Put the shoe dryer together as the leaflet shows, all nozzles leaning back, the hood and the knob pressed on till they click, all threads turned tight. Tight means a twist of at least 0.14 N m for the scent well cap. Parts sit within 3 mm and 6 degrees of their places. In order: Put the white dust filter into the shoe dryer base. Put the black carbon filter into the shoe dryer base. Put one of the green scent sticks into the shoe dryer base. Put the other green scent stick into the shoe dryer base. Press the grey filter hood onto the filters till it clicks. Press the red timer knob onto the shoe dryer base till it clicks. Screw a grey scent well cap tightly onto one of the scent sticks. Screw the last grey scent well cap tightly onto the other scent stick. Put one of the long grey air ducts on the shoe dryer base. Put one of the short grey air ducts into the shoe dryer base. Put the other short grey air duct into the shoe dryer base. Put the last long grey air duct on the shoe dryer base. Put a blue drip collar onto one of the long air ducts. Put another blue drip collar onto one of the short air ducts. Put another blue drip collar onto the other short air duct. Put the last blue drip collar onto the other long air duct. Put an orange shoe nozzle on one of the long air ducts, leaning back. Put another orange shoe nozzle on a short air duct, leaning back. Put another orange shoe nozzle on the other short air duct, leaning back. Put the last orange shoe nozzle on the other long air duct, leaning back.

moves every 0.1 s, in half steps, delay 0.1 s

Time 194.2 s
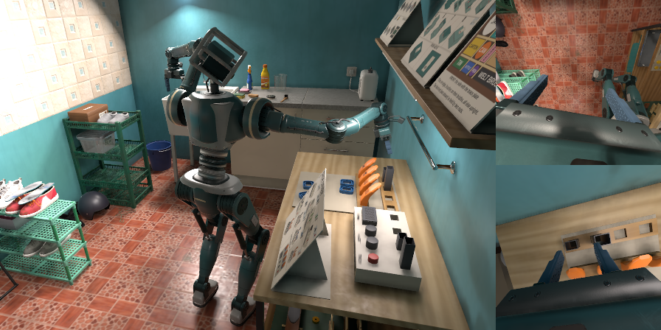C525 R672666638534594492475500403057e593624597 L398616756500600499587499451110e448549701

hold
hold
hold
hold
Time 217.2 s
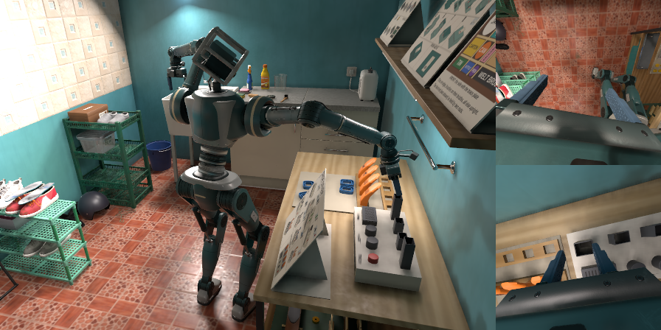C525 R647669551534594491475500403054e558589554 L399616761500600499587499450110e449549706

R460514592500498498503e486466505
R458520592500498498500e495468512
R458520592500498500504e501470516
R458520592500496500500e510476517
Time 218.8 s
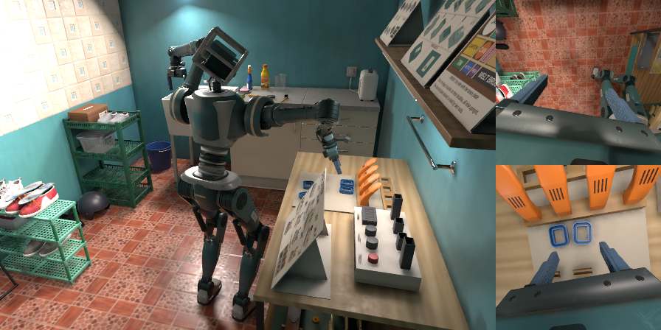C525 R610686631539592493483500401077e578595569 L399616761500600499587499450110e449549706

R460520592500496498504
R460520592
R460520592500498498500
R460520592500496498500
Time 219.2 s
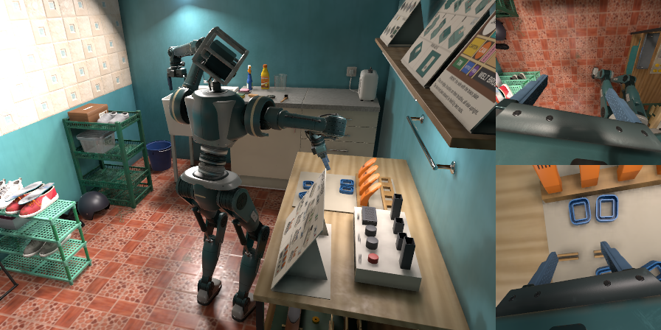C525 R600691654540591494485500401081e590619586 L399616761500600499587499450110e449549706

R458520594500496498500e518586591
R460520592500496498500e510574593
R461518588500496498503
R468516573500498498500
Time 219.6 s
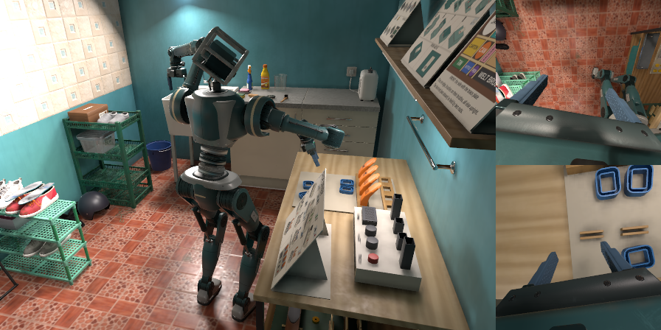C525 R592695672542591495488500401082e592633601 L399616761500600499587499450110e449549706

R475514558
R481510540
R490506523
R495502510502498500500
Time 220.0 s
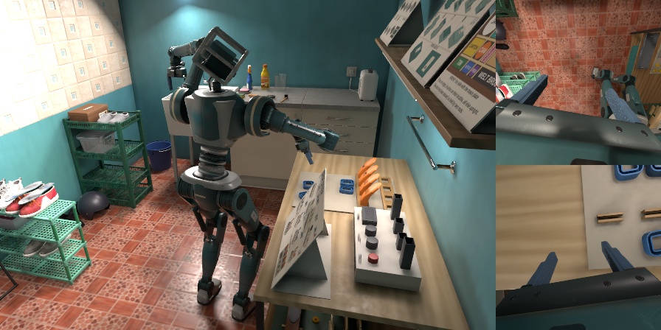C525 R586697684542590495488500401084e591642616 L399616761500600499587499450110e449549706

hold
hold
hold
hold
Re508480505
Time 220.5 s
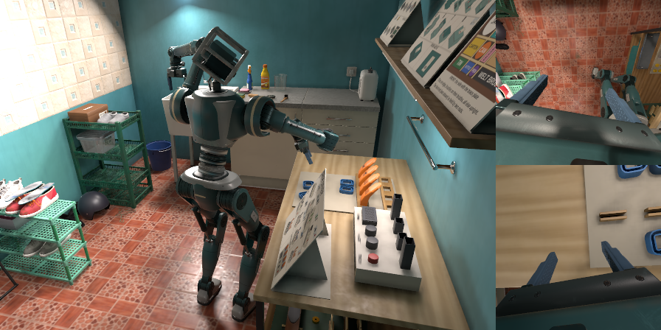C525 R586698684542590496489501401084e591643617 L399616761500600499587499450110e449549706

Re513466511
Re513462511
Re511464511
Re509464513
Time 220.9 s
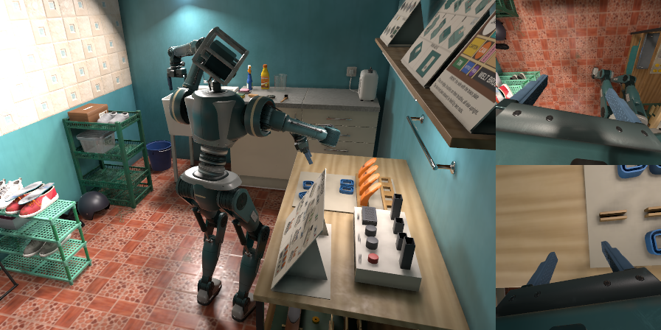C525 R586698685543590496489501401084e594635619 L399616761500600499587499450110e449549706

R502500498e507468511
Re507466513
Re505470514
Re505472512
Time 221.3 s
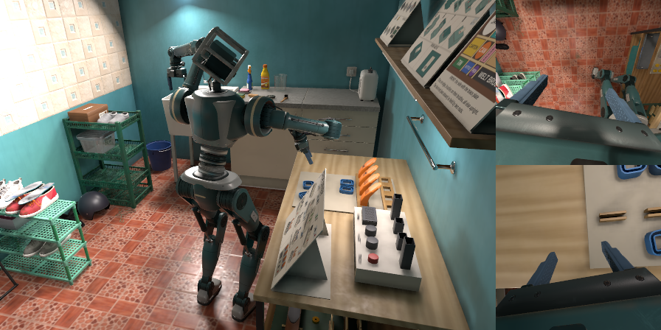C525 R586698684543590496489501401084e595631620 L399616761500600499587499450110e449549706

hold
hold
R498502498498502500500
hold
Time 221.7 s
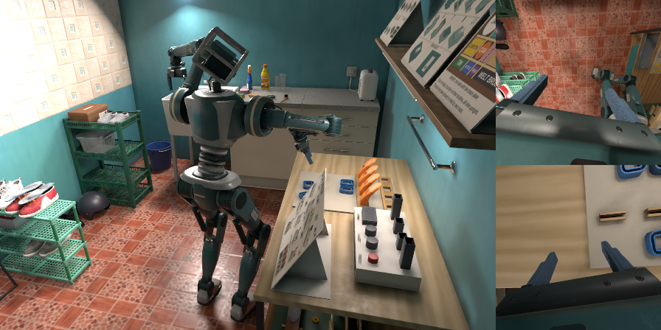C525 R586698684543590496489501401084e595628622 L399616761500600499587499450110e449549706

R500500500500500500500 B498499500
B489497500
B476493500
B463490500
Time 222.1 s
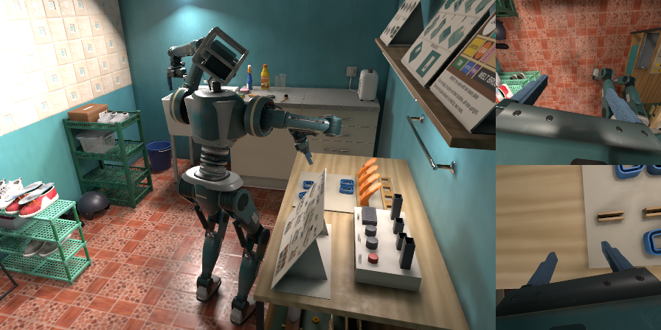C525 R586698683543590495489500401084e595628620 L399616760500600499587499450110e449549705

B452487500
B446485500
R500500500 B444484500
B447484500
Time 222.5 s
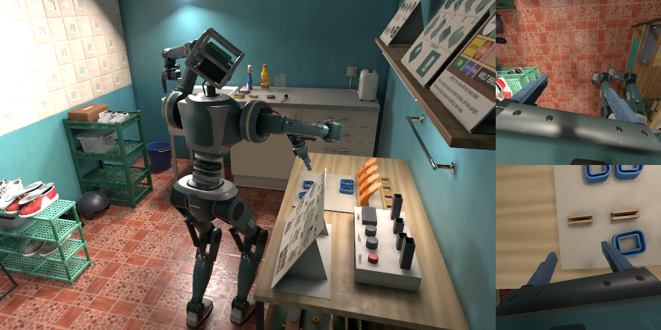C525 R580698660543590495489500401084e588628594 L393616737500600499587499450110e442549678

B453486500
B461489500
B474493500
B488497500
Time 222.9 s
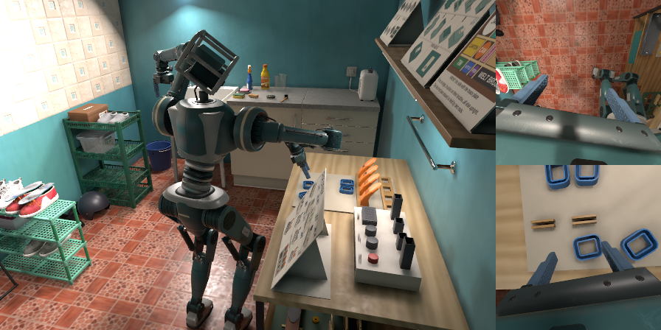C525 R575698639543590496489501401084e584628576 L388616716500600500587499450110e438549660

hold
hold
hold
hold
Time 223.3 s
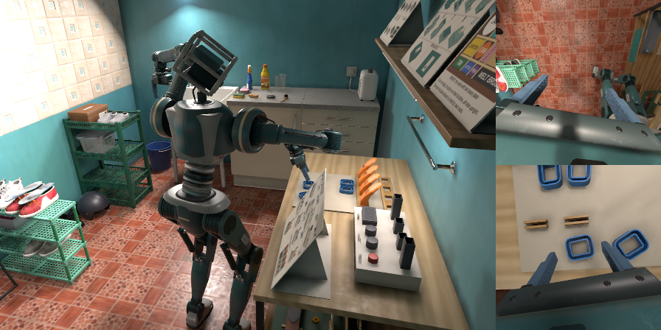C525 R575698639543590495489500401084e584628576 L388616716500600499587499450110e438549660

hold
hold
R500510500
R498520500
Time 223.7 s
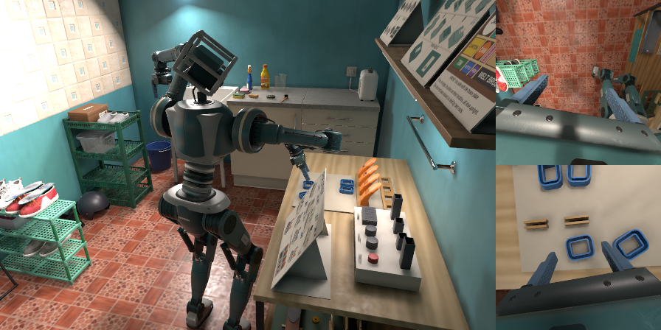C525 R575698638543590495489500401084e584628576 L388616715500600499587499450110e438549660

R498522500
R498516500
R500508500
hold
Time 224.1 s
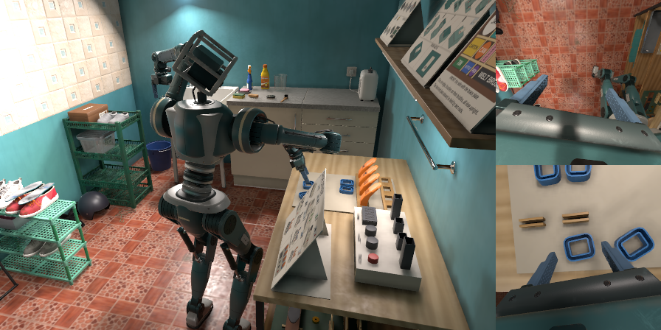C525 R574702638543590495489500401084e583629576 L388616715500600499587499450110e438549660

R500500500
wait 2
R500512500500498500500
R500526500
R500534502502500498500
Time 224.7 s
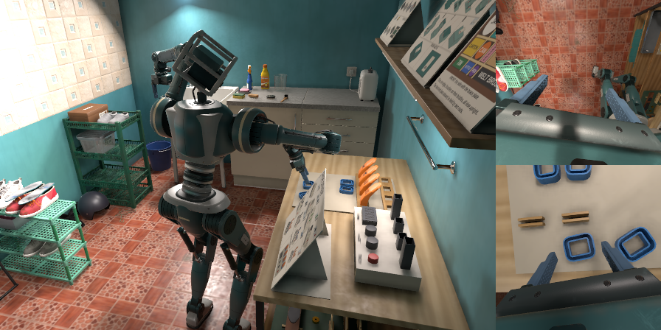C525 R574703638543590496489500401084e583630576 L388616715500600499587499450110e438549660

R498538502
R500530500
R500520498
R500508500
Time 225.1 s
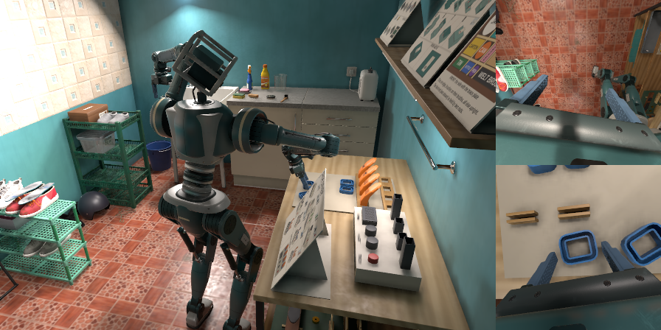C525 R574711638543590496489501401084e582634578 L388616715500600499587499450110e438549660

hold
hold
R500500500500498500460
R500500500500500500460
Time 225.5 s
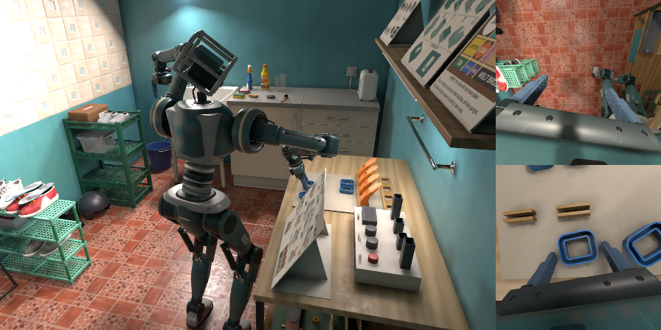C525 R574712638544590497490501401080e582634578 L388616715500600499587499450110e438549660

R500500500500500500460
R500500500500500500460
R500500500500500500490
R500500500500500500490
R500500500500500500490
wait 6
R500500502
hold
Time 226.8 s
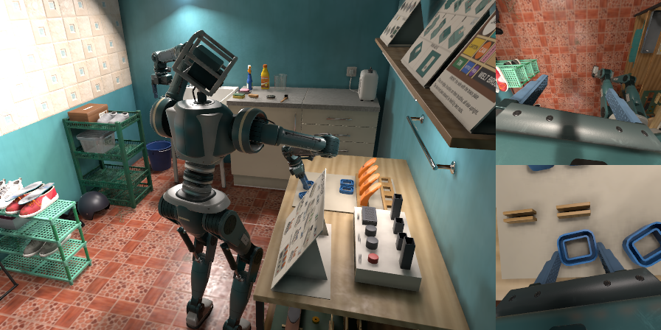C525 R574712638544590496490501401066e582634578 L388616715500600499587499450110e438549660

hold
hold
R500484500
R500462500
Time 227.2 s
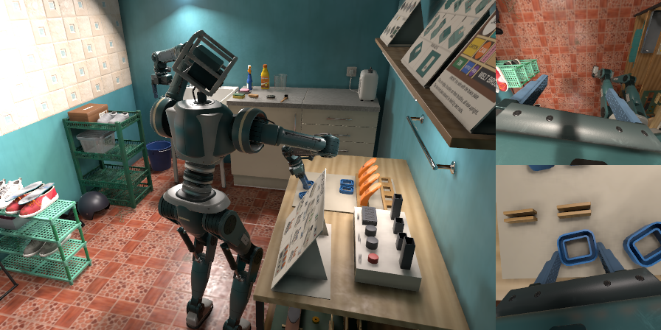C525 R574711639543590496490501401066e582634578 L388616715500600499587499450110e438549660

R500432500
R500410500e509460489
R502396498
R504394496498500500500
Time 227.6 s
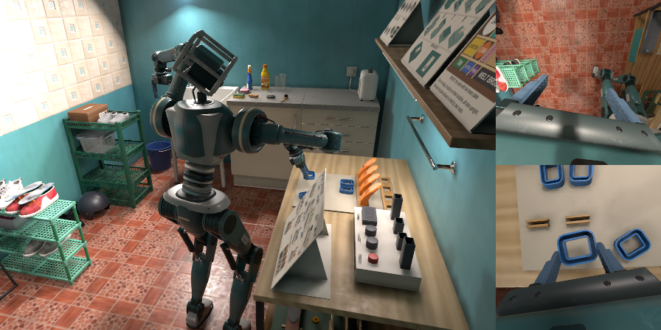C525 R575692639544590497490502401066e584626575 L388616715500600499587499450110e438549660

R509398483
R515404467
R525422442500502500500
R534446423500504500500
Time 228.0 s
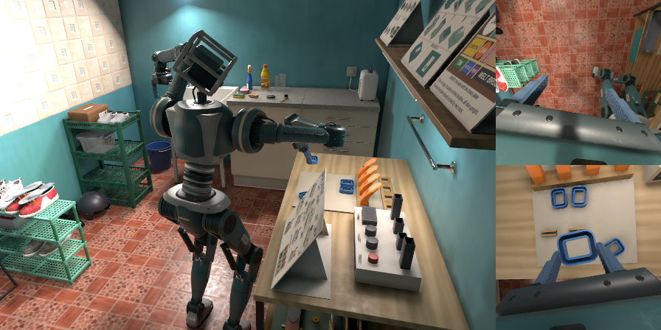C525 R578671631543590496489501401066e585618564 L388616715500600499587499450110e438549660

R540470410
R542486404498504500500
R542496402
R544498404500502502500
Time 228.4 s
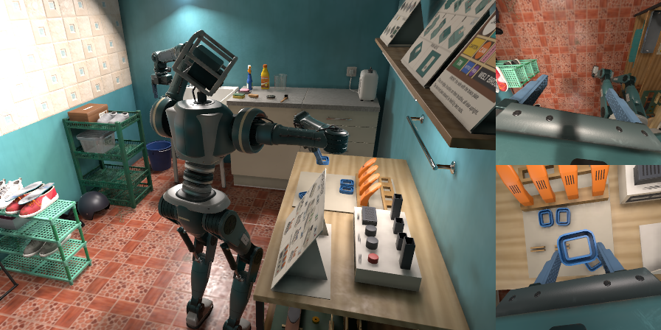C525 R586666613543590495487501401066e581615545 L388616715500600499587499450110e438549660

R544498402500504502500
R544498402500504500500e433492403
R544498402e424494410
R542498404500504500500
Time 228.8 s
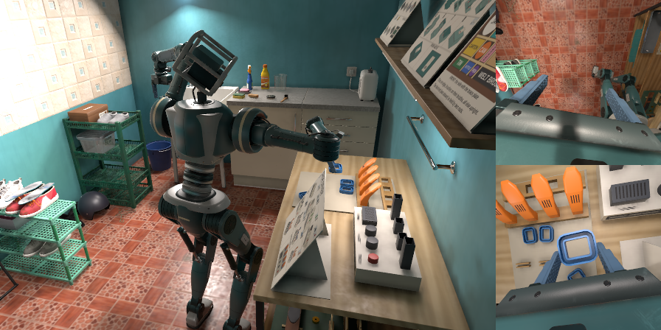C525 R598666588543590494485501401066e563611516 L388616715500600499587499450110e438549660

R542498404
R542498402500504500500
R538498400e428498452
R535498399500502500500
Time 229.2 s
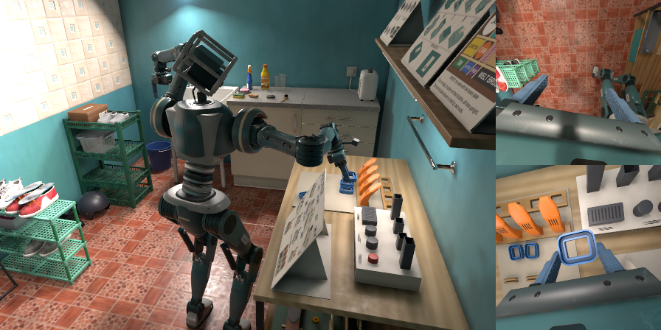C525 R607665566542590493482500402066e547609504 L388616715500600499587499450110e438549660

R533498399500504500500
R529498399
R525496395500502500500
R521496396500504500500e450506482
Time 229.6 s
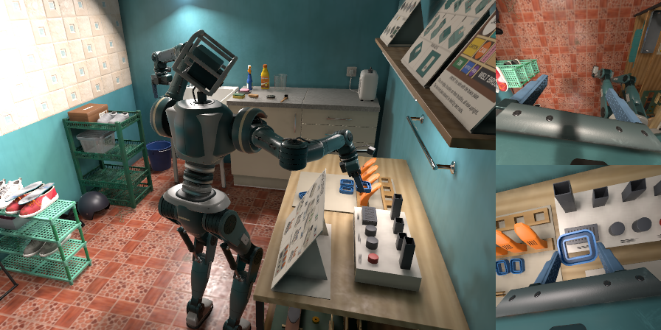C525 R614665542542591492481500402066e534607498 L388616715500600499587499450110e438549660

R519498396
R521498394500502500500
R521498392500504500500
R521498394
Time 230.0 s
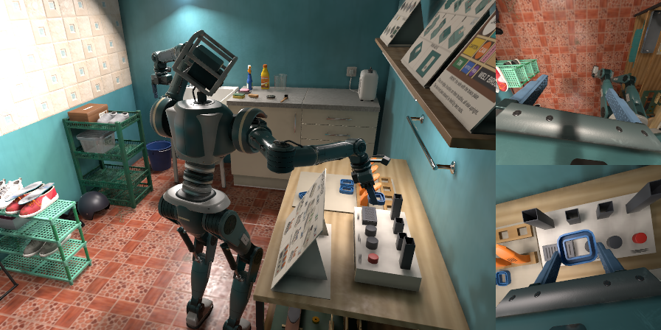C525 R618664519541591491478501402066e526608495 L388616715500600499587499450110e438549660

R521496394e490514497
R521496396500504498500
R521498394
R521498396498502500500
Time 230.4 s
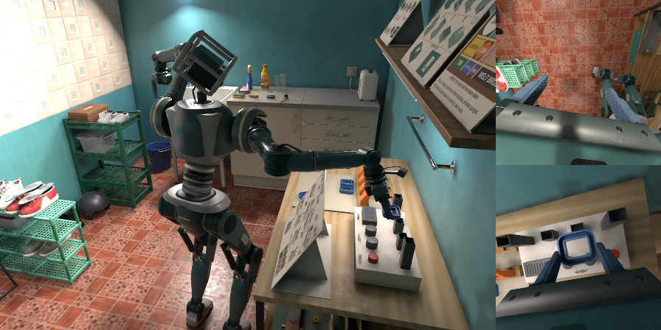C525 R622664498541591491476501403066e524610495 L388616715500600499587499450110e438549660

R520498402498502500500
R519502414
R511518445500502500500
R506536475e510524503 Le500502500
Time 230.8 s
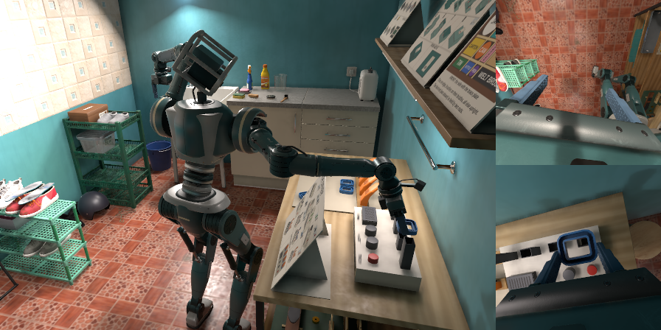C525 R626664478541591490475500403066e529612496 L388616715500600499587499450110e438549660

R503534494e506520501
R502522500e500514502
R498510502e498506500 Le500496500
hold
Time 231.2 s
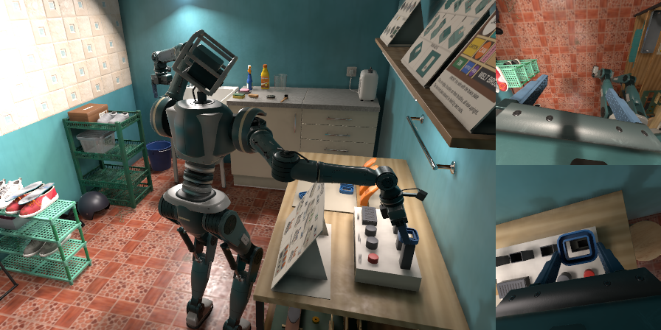C525 R627671476540591490474500403066e530616497 L388616715500600500587499450110e438549660

hold
hold
hold
Re502478500
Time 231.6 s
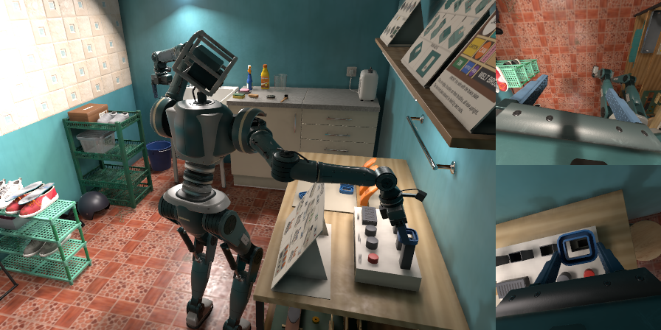C525 R627671476540591490474500403066e530616497 L388616715500600499587499450110e438549660

Re504456502 Le500498500
Re508452503
Re509450507
R500498498e511450509
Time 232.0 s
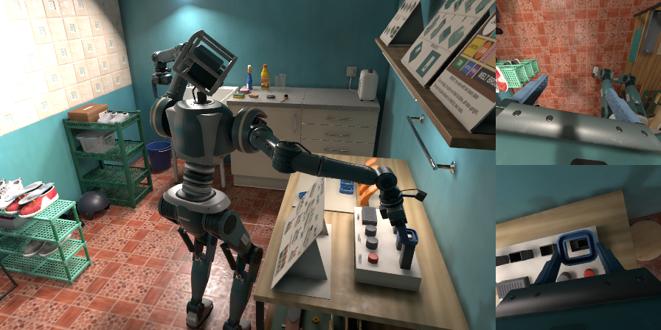C525 R627671476540591490475500403066e532606497 L388616715500600499587499450110e438549660

Re513454511
R500498498500502500500e509466509
Re506482505
hold
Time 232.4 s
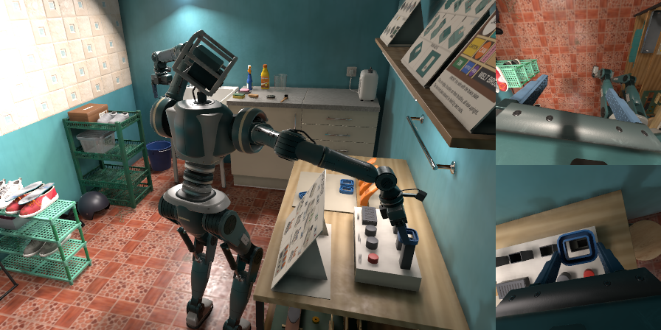C525 R627671476540591489474500403066e534599499 L388616715500600499587499450110e438549660

hold
hold
R504502498500498498500
R508504495498498498500
R508504495498498500500
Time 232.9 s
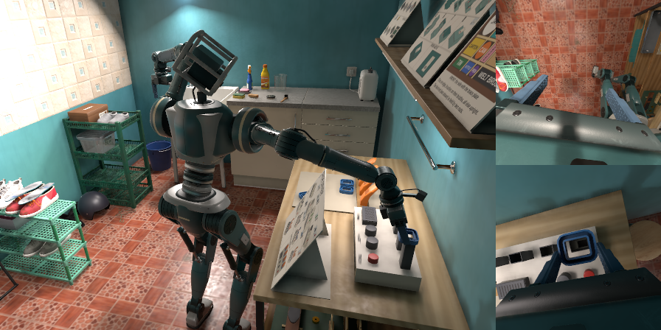C525 R627671476541591489475500403066e535599499 L388616715500600499587499450110e438549660

R506504495498498500500
R502508498
R500510500
R500508500
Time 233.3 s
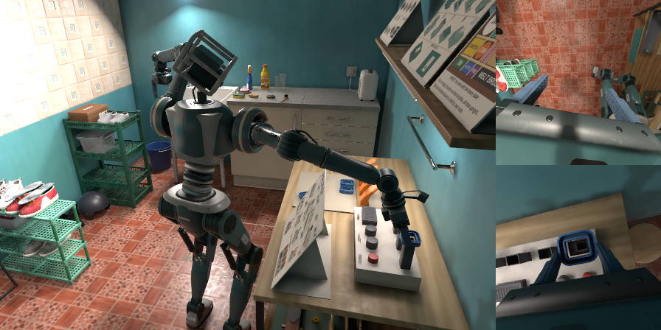C525 R628672475541590489476499403066e536600499 L388616715500600499587499450110e438549660

R500508500
R500510500
R500510500
R500508500
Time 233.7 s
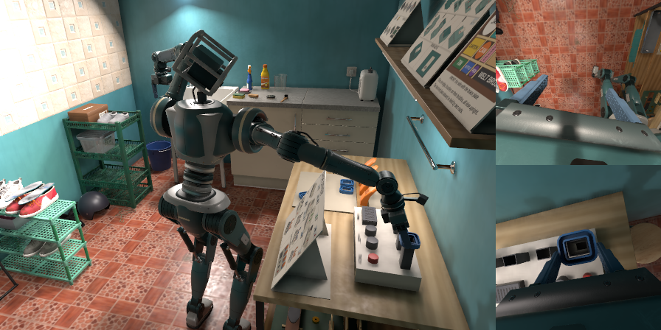C525 R628675475541590489476499403066e536601499 L388616715500600499587499450110e438549660

R500508500
R500508500
R500506500
hold
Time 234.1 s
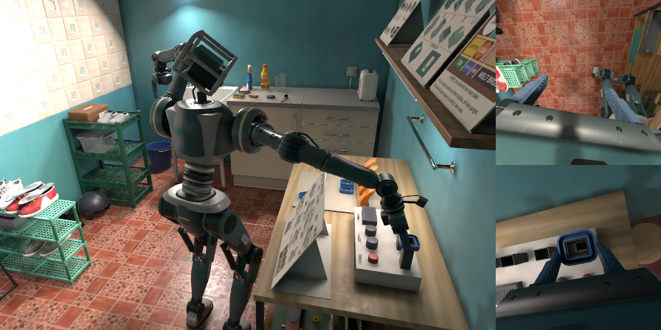C525 R628676475541590489476499403066e536602500 L388616715500600499587499450110e438549660

hold
R500514500
R500530500
R500544498
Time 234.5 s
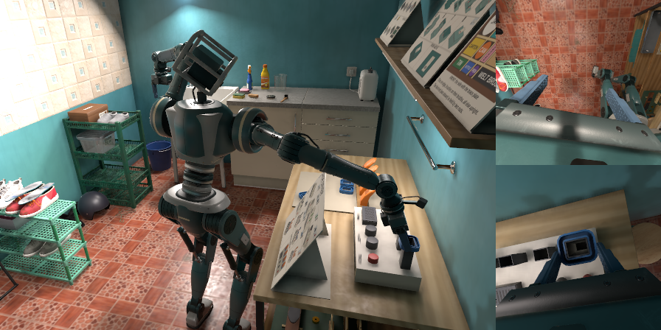C525 R628679475541590489476499403066e537604500 L388616715500600499587499450110e438549660

R500550498
R500554500
R500554500
R500548500
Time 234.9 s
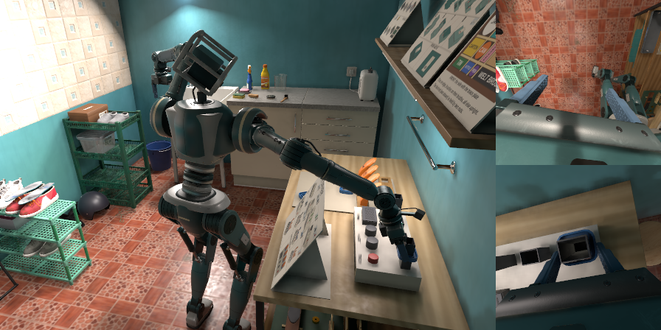C525 R628688475541590489476499403066e539608500 L388616715500600499587499450110e438549660

R500538500
R500526500
R500516500
hold
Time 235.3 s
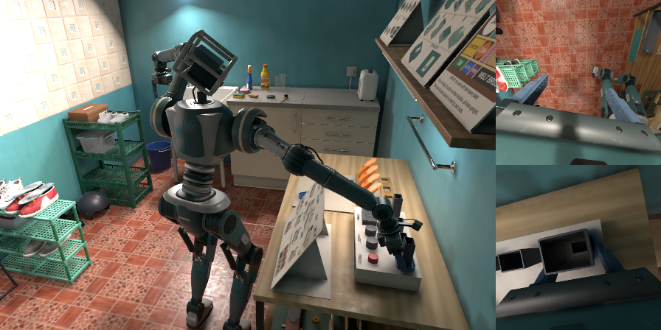C525 R628697475541590489476499403066e541614501 L388616715500600499587499450110e438549660

hold
hold
R500502500500500500500
hold
hold
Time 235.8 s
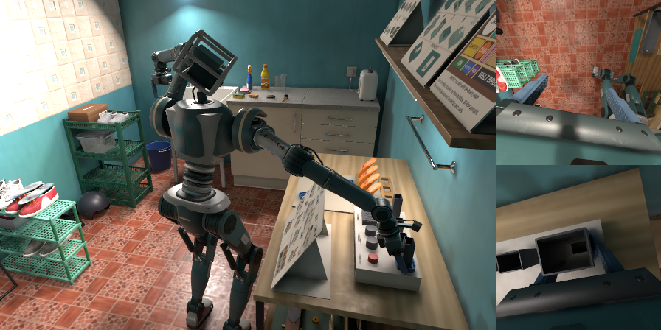C525 R629697475543590489476499403066e541614501 L388616715500600499587499450110e438549660

hold
R500500500500500500500
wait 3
R500500500500500500510
R500500500500500500509
hold
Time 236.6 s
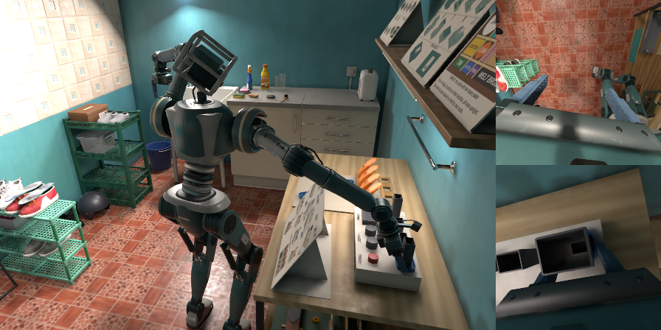C525 R628697475543590489476499403074e541614501 L388616715500600499587499450110e438549660

hold
R500498500
R500486500500500502500
R500470500
R500444500
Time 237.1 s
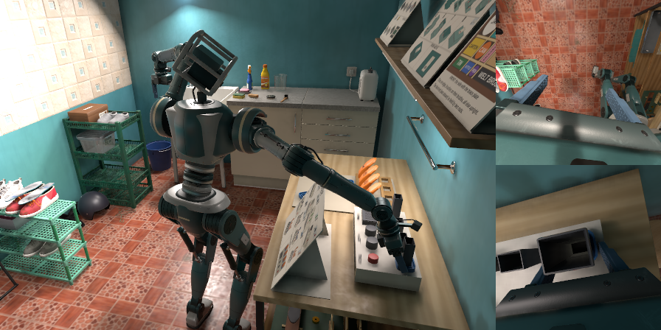C525 R629695475542590489476499403075e541611500 L388616715500600499587499450110e438549660

R498424500
R498406502500498500500
R499404514500492500500
R495418541500474502500e467464495
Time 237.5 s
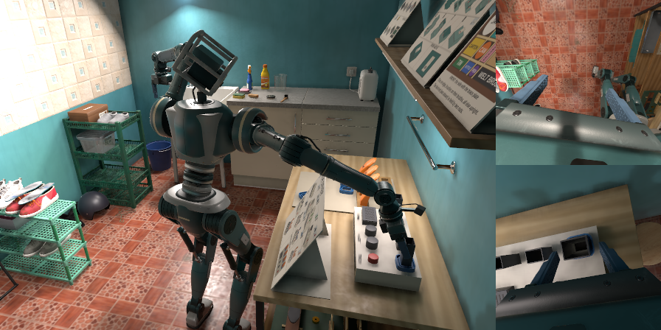C525 R628677475542590489477499403075e536600500 L388616715500600499587499450110e438549660

R490440567500454502500e463486489
R485474588502440500500
R484504600502432500503
R483520604502430500500
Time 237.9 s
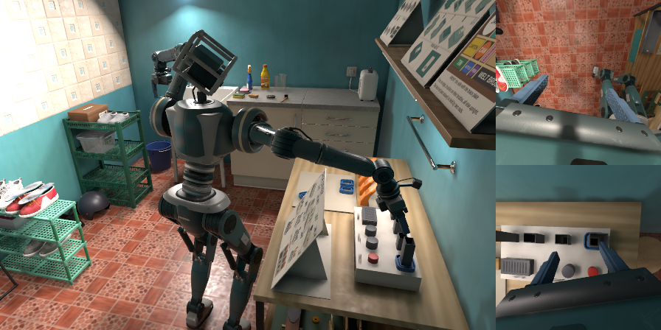C525 R625667491542591504514499401076e529599497 L388616715500600499587499450110e438549660

R481522604502432500500
R479522602502432500500
R479522602500430500500
R479522600500430500500e518530502
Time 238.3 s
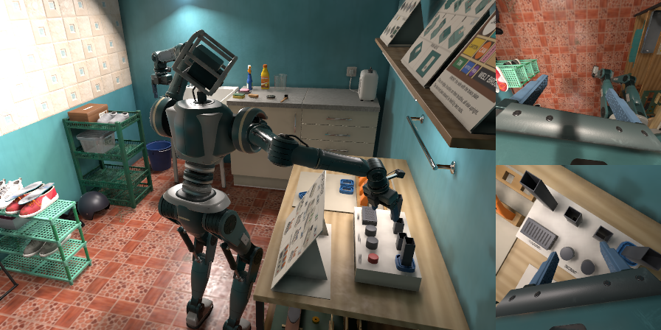C525 R622671511536591523557499418078e529604497 L388616715500600499587499450110e438549660

R477522602502430502500e527534506
R476522596500432502500
R476522596500432500503
R476520596500432500500
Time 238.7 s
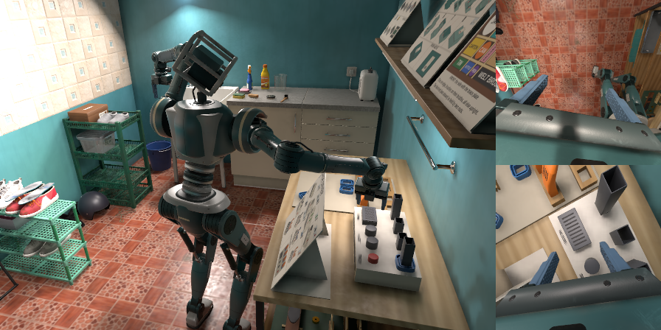C525 R616677536516591538593499464078e537611499 L388616715500600499587499450110e438549660

R476520594500432500500
R474522595500432500500
R474522593500432502500e559516533 Le500498500
R470520591500432502500e562516539
